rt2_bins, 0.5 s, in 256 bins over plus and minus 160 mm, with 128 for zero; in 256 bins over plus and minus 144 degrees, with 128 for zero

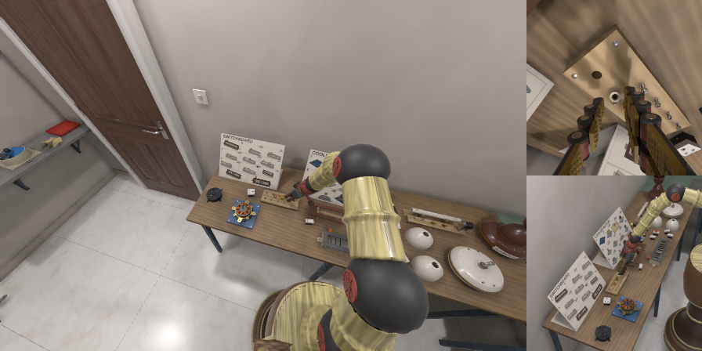R 646 75 67, 32 28 -91, -65 76 0, 26. Base. Camera 56 197 958, 64 4 -77, 7 -100 0

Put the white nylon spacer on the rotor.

0 131 132 115 127 128 128 205 128 128 128
